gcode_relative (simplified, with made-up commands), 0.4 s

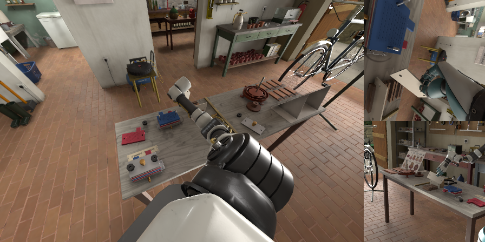R 502 -628 171, -2 -72 -69, 92 26 -29, 0, tips 15 40 124, 23 54 125, 5 54 125, -10 42 56, -22 42 51. Base. Head -50 49. Camera 43 -66 729, 42 -50 -76, -77 -64 0

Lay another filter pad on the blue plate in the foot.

G91 G1 X7.3 Y40.0 Z9.0 A-10.4 B8.7 C18.7 S0.3
